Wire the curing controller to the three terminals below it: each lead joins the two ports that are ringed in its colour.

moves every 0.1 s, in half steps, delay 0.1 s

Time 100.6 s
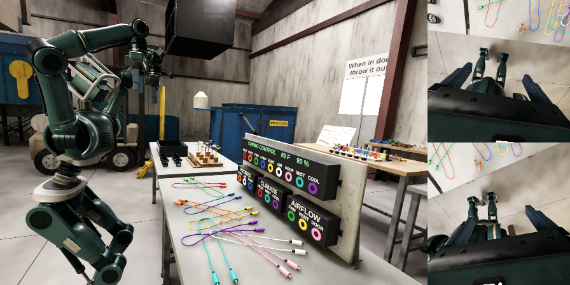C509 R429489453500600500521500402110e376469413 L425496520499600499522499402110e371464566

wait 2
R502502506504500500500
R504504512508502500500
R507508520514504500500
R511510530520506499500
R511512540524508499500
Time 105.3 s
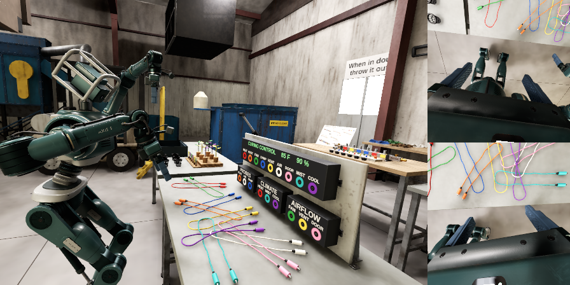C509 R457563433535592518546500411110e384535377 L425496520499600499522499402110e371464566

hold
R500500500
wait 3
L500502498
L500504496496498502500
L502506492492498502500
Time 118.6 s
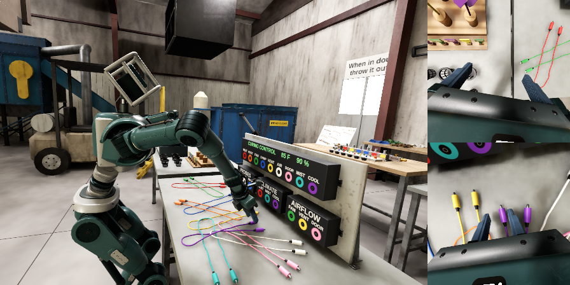C509 R547613454545587522544500410038e487515399 L453564613537593504509500400110e361535621

R496520486e504500506
Re501500503
R500500500
hold
R500500500501500498462
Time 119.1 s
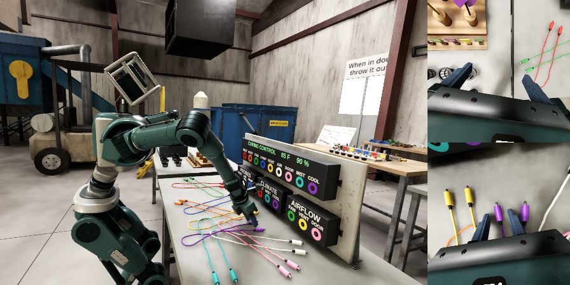C509 R547616452545587522544500410038e487515400 L453564613537593504509500400110e361535621

hold
R500500500500500500500
hold
hold
hold
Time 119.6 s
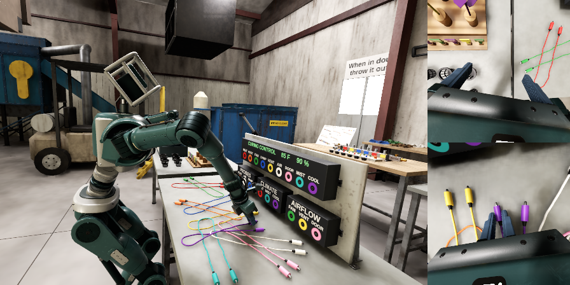C509 R547616452545586522544500410014e487515399 L453564613537593504509500400110e361535621

hold
hold
R501482503
R500460506
R500432511
R503416516500502500500
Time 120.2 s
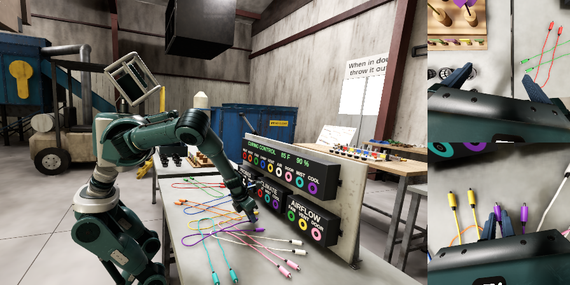C509 R547611453545586522544500410014e485510399 L453564613537593504509500400110e361535621

R512416532501510498500
R524434547501518496500
R547474548502516494500
R562512541501510496500
R556530526501506498500
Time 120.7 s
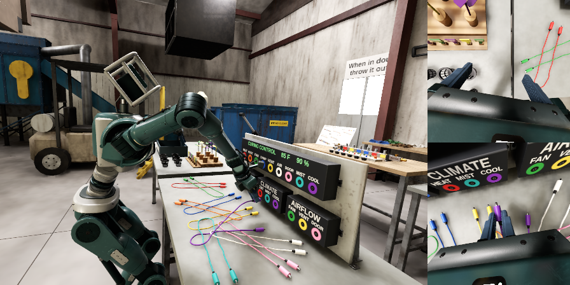C509 R554596462550585518535500406014e488504409 L453564614537593504509500400110e361535621

R543522517
R521510507
hold
hold
hold
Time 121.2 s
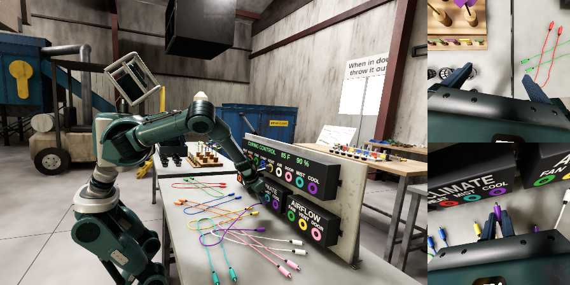C509 R561600465551585517533500406014e491507414 L453564613537593504509500400110e361535621

hold
hold
R516508497
R529516497501500503500
R532516501
R527508503
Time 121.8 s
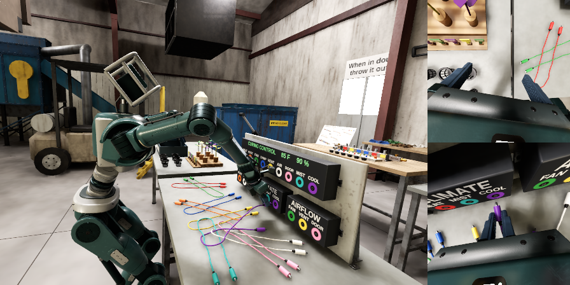C509 R566602465549585518533501406014e493510415 L453564613537593504509500400110e361535621

R524502504
R520502505
R519500507
R522500504
R524500504e507502517
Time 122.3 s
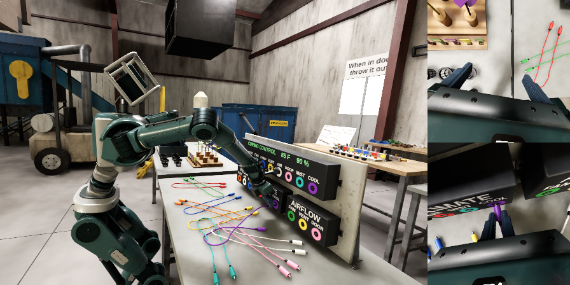C509 R569603466548586518534501406014e495513417 L453564613538593504509500400110e361535621

R528498506e507498524
hold
hold
hold
hold
R511498500
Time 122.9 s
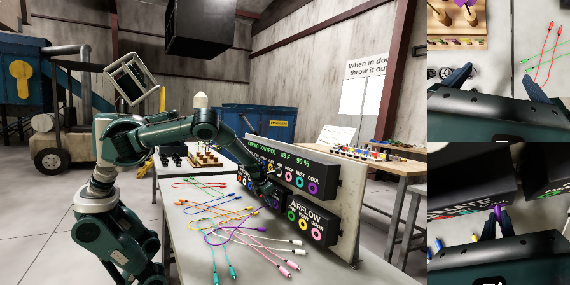C509 R570603467547586517533501406014e495513420 L453564613538593504509500400110e361535621

R501498496e496494492
R499498496
hold
hold
hold
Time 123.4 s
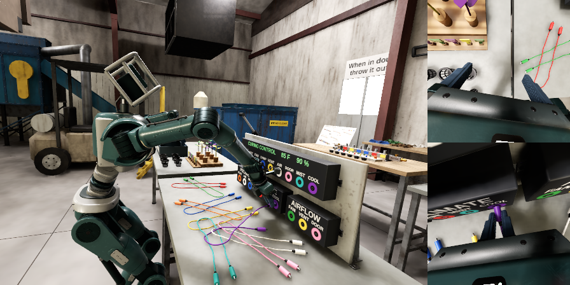C509 R570603467549585518534501406014e495512419 L453564614537593504509500400110e361535621

R499498497500500500524
hold
hold
hold
hold
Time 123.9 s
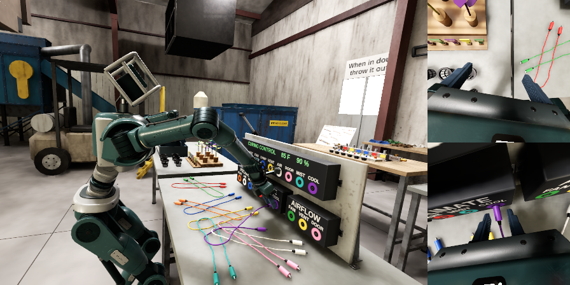C509 R570603466549585518534501406038e495512418 L453564613537593504509500400110e361535621

R500500500
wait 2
R492494497
R479482493
R461468480500504500500
R444456461500510500500e462466440
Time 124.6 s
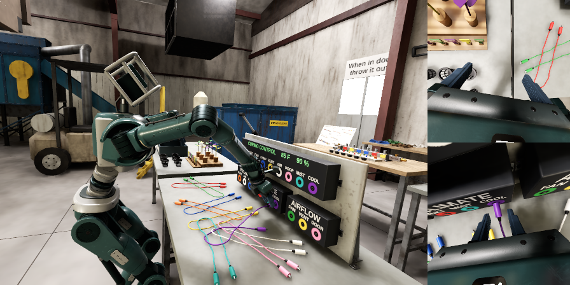C509 R566599464549585517533501405038e492507415 L453564613537593504509500400110e361535621

R440458436499522502500e453472424
R450476406499536502500e453482428
R466508399499542504500e467496448
R480544412499538504500e488514473
R489558441499528504500e505516498
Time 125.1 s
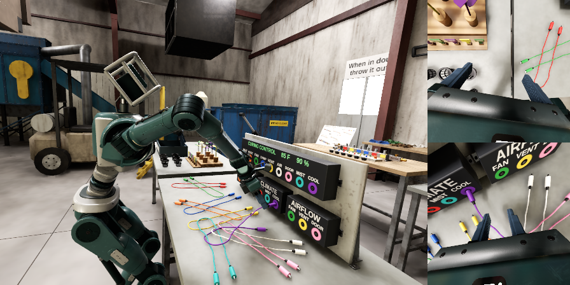C509 R555597443551586503505500400038e483505400 L453564613537593504509500400110e361535621

R495554471
R499534491
R501516498
hold
hold
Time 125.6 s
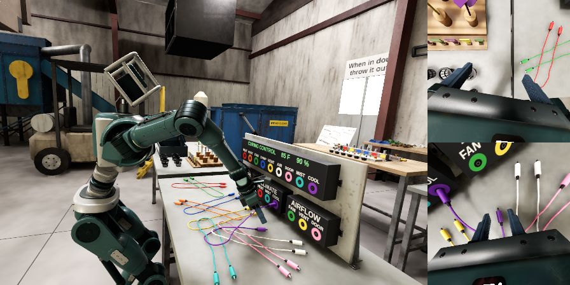C509 R554605439550586499499500400038e485508401 L453564613537593504509500400110e361535621

R499500502500502500500
hold
R500500500500500500500
hold
hold
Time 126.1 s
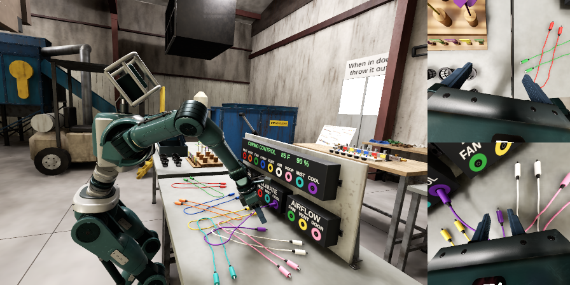C509 R554605439550586499498500400038e485508401 L453564613537593504509500400110e361535621

R497518503
R492534506500498500500
R492542506
R495538502500498500500
R497534501
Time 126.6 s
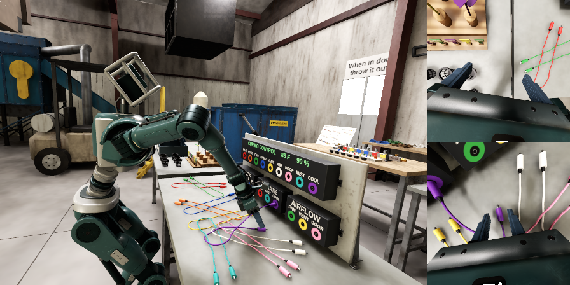C509 R553612440550587499499500400038e488512402 L453564613537593504509500400110e361535621

R499528502
R500516500
hold
hold
R500500500
hold
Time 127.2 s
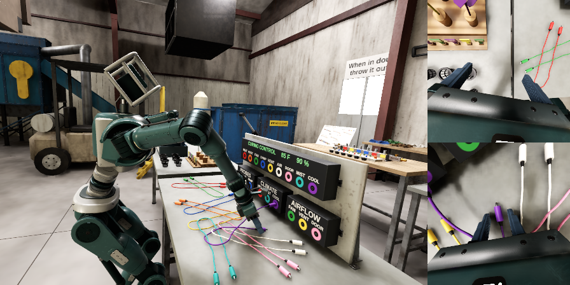C509 R553616440550586500500500400038e489514403 L453564613537593504509500400110e361535621

hold
R500500500500500500462
hold
hold
hold
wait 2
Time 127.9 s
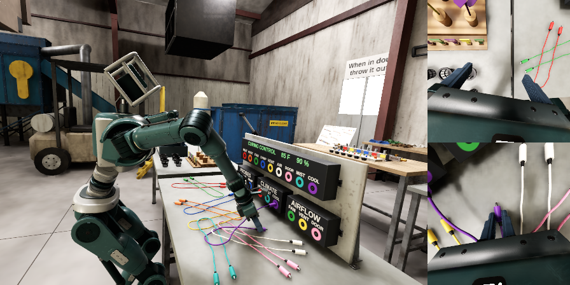C509 R553616440550586500500500400013e489514403 L453564613537593504509500400110e361535621

hold
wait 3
R500478500
R500454500
R501422496500498500500
R506400489500494500500
